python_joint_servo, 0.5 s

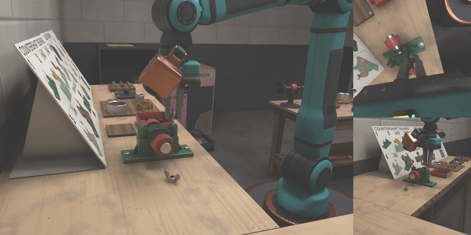R joints -22 -2 106 0 77 -65, 587 213 107, 0 0 -100, -100 5 0, 16. Camera 690 877 310, -16 -94 -30, -99 16 3
arm.servo_j([-0.385, -0.040, 1.844, -0.001, 1.337, -1.130])
arm.gripper.move(0.016)

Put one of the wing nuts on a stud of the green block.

arm.servo_j([-0.387, -0.037, 1.860, -0.001, 1.317, -1.130])
arm.gripper.move(0.000)
